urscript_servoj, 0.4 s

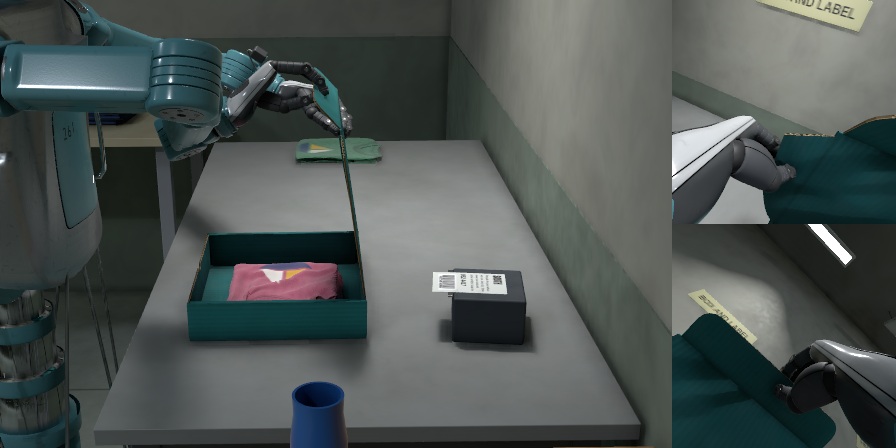R joints 100 14 -120 120 -26 -115 111, 525 -31 354, 97 1 -25, 25 0 97, 0, tips 16 49 120, 22 61 124, 5 60 125. L joints 55 55 -61 123 14 -54 132, 559 156 253, 49 -72 -50, -83 -56 0, 0, tips 14 -42 123, 21 -51 125, 5 -57 125. Torso joints 331. Base. Camera 533 -1470 681, 1 94 -35, 100 -2 -1
servoj([1.7429, 0.2461, -2.1019, 2.0876, -0.4552, -2.0008, 1.9326]) # right
rq_move(255) # right
set_thumb([0.016, 0.049, 0.120]) # right
set_index([0.022, 0.061, 0.124]) # right
set_middle([0.005, 0.060, 0.125]) # right
servoj([0.9635, 0.9572, -1.0576, 2.1408, 0.2440, -0.9384, 2.3090]) # left
rq_move(255) # left
set_thumb([0.014, -0.042, 0.123]) # left
set_index([0.021, -0.051, 0.125]) # left
set_middle([0.005, -0.057, 0.125]) # left
set_torso([0.331])
set_base([0.000, 0.000, 0.0000])

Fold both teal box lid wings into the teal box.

servoj([1.6249, 0.2498, -2.1051, 2.0109, -0.6759, -2.0091, 1.8787]) # right
set_thumb([0.019, 0.065, 0.112]) # right
set_index([0.020, 0.043, 0.116]) # right
set_middle([0.005, 0.039, 0.112]) # right
servoj([0.9698, 0.9555, -1.0568, 2.1418, 0.2542, -0.9491, 2.3081]) # left
set_thumb([0.029, -0.074, 0.105]) # left
set_index([0.019, -0.034, 0.116]) # left
set_middle([0.005, -0.035, 0.110]) # left
